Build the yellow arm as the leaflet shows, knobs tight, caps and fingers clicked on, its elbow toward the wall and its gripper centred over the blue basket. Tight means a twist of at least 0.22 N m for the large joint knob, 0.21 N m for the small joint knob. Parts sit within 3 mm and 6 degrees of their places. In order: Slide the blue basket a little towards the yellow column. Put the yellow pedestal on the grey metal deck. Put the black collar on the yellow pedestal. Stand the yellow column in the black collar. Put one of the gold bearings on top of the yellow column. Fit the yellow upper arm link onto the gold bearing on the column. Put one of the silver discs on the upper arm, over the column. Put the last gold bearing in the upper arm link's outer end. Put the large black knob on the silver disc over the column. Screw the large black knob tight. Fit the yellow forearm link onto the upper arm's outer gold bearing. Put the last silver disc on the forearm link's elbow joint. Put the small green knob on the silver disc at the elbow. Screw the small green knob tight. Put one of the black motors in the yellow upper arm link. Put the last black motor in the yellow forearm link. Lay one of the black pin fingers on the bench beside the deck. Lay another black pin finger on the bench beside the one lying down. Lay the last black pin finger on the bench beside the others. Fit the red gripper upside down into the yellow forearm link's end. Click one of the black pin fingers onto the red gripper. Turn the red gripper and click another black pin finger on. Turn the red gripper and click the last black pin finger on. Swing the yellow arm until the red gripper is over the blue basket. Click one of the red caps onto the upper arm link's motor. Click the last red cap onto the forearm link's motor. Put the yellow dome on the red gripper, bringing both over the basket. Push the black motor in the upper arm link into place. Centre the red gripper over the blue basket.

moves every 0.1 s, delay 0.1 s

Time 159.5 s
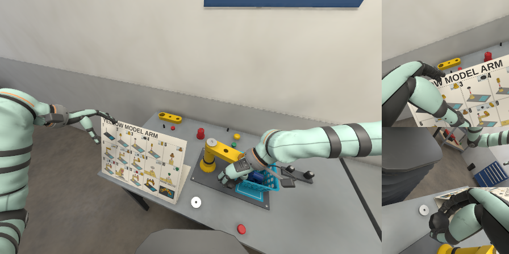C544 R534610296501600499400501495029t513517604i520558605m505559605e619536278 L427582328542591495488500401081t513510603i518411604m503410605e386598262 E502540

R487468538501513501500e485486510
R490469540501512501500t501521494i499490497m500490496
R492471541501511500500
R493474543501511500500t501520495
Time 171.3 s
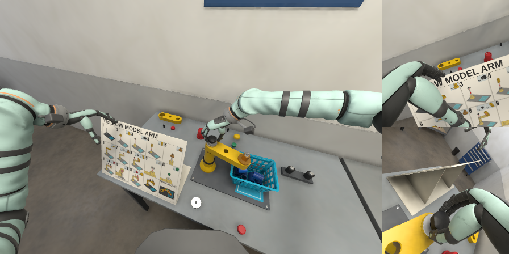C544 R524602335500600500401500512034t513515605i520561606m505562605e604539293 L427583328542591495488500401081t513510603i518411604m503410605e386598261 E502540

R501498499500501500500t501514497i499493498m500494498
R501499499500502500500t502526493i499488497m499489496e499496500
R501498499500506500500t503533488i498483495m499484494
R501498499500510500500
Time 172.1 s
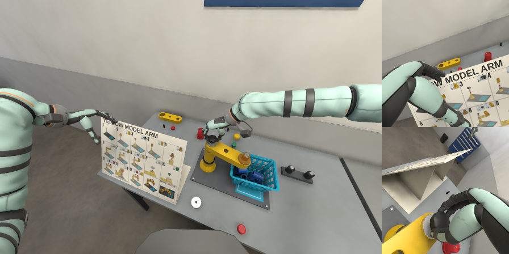C544 R524602335500600500405500531028t512518604i521557605m506560605e604534292 L427582328542591495488500401081t513510603i518411604m503410605e386598262 E502540

Rt504527491i497486496m499486495
Rt503524493i497488497m499488496
Rt503522493m500489496
Rt502520495i498489497
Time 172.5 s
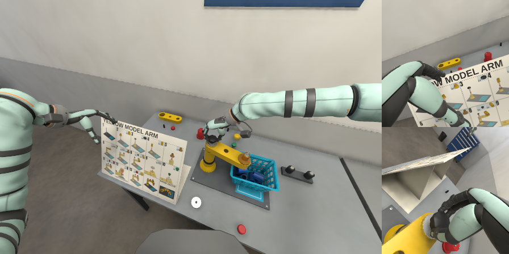C544 R524602335500600500405500532028t513518604i521558605m505560605e604533292 L427582328542591495488500401081t513510603i518411604m503410605e386598262 E502540

R500498499t502519495i498489497m500490497
hold
R500498498
Rt503525493i498487496m500488496
Rt503528491i498485496m500487495
Rt504529490i498485495m500486495
R500498498500507500500
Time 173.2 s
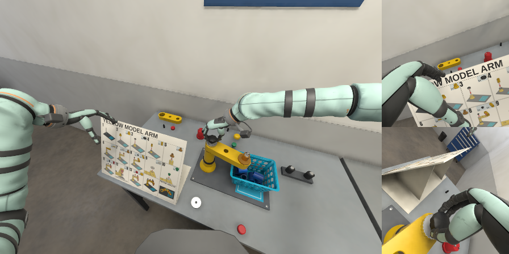C544 R524602335500600500405500532028t512518604i520558605m505559605e603533292 L427582328542591495488500401081t513510603i518411604m503410605e386598261 E502540

R500498499500519500500t504528490m500487495
R500498499500527500500
R500498498500529500500t503527491i497486496
R500498498500529499500
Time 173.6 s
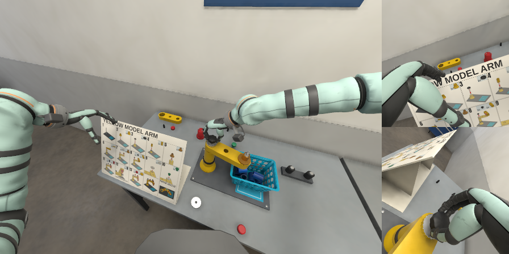C544 R524602336500600500419500559028t513518604i521558605m506560605e600525291 L427582328542591495488500401081t513510603i518411604m503410605e386598262 E502540

R500498498500530500500t504526492i498487496
R501498499501531500500t504524493m499488496
R501498499501530500500t504523493i498488496
R500498498500530500500t503522494i498488497m500489497
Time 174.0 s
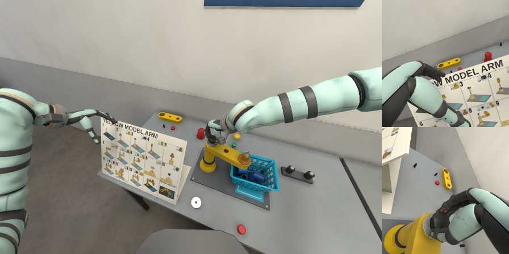C544 R524602335500600500454500589028t512518604i520558605m505560605e597522292 L427582328542591495488500401081t513510603i518411604m503410605e386598261 E502540

R500498498500530499500t503521494e476492509
R500498498500530499500t504524493i498487497m500488496
R500498498500530500500i498486496
R500498498500530500500t504523493
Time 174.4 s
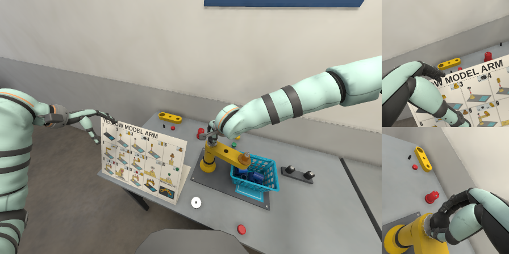C544 R523602336500600500498500600029t512518604i520559606m505560605e588519295 L427582328542591495488500401081t513510603i518411604m503410605e386598261 E502540

R501498498500530499500
R501498498500530499500
R500498498500530499500e464489502
R500498498499530499500
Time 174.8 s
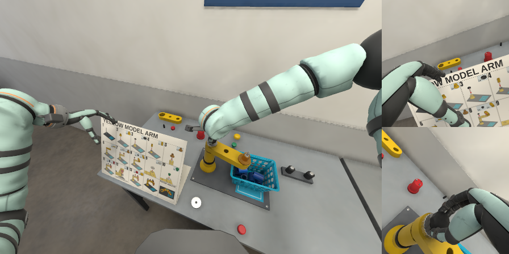C544 R524602336500600501542500591029t513518604i520559606m505560605e575515298 L427582328542591495488500401081t513510603i518411604m503410605e386598261 E502540

R500498498499530500500
R500498498500523500500
hold
hold
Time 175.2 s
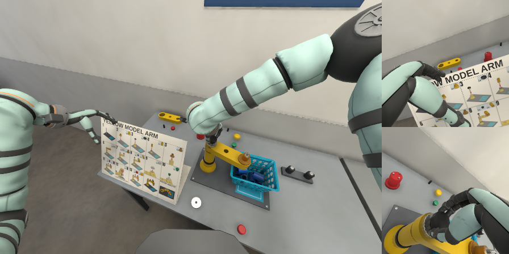C544 R524602336500600501572500569028t513518604i520559606m505560605e562512298 L427583328542591495488500401081t513510603i518411604m503410605e386598261 E502540

R500498498499501500500
hold
hold
R500498497500492500500
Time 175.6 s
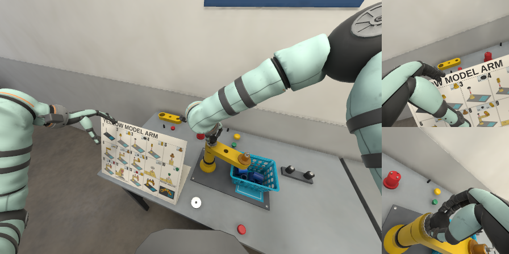C544 R524602336500600500573500568028t513518604i520559606m505560605e561512298 L427582328542591495488500401081t513510603i518411604m503410605e386598261 E502540

R500498497500485500500t503517496i498490497m500491497
R500498498500489500500t500506499i499496499m500497499
R500498498500494500500t499499500i500501500m500501500
Rt498499500
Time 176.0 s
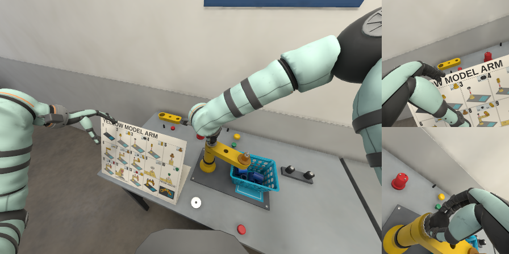C544 R523602336500600501562499578030t514517604i520560606m505561605e564512298 L427582328542591495488500401081t513510603i518411604m503410605e386598261 E502540

R500499498499498500500t498498500i500501500m500502500
R500499499499497500500t499498500i500501500m500502500
Rt500495500i500505500m501505500
Rt500493500i500508500m501508500
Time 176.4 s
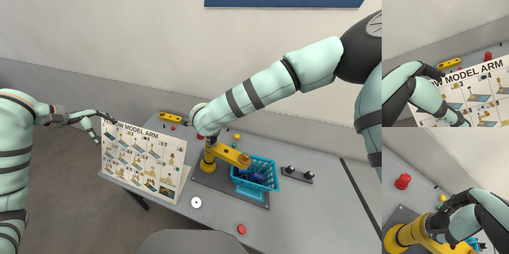C544 R524602336501600500559500581035t513515605i520562606m505564606e565513298 L427583328542591495488500401081t513510603i518411604m503410605e386598262 E502540

R502498498501499500500t500495500i500506500m500505500
Rm500501500
R501499499
Rt500501500i500499500
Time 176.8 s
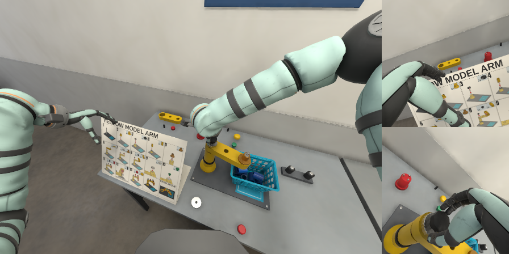C544 R524602336501600500558499581046t513510605i520569606m505569606e566512298 L427582328542591495488500401081t513510603i518411604m503410605e386598262 E502540

R501499500499500501500
R501499500499497501500
R501499499500478501500
R501499499500458501500
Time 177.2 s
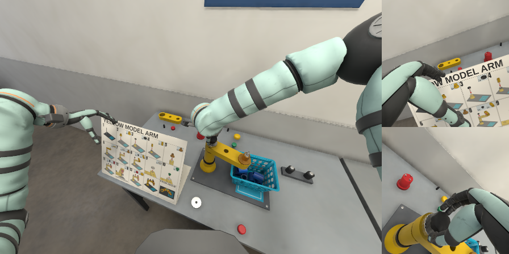C544 R524602336500600499552501585045t513511605i520568606m505569606e567513298 L427583328542591495488500401081t513510603i518411604m503410605e387598262 E502540

R503499498500449501500
R503499498500448501500
R502499498500448501500e545518488
R501499498500448501500
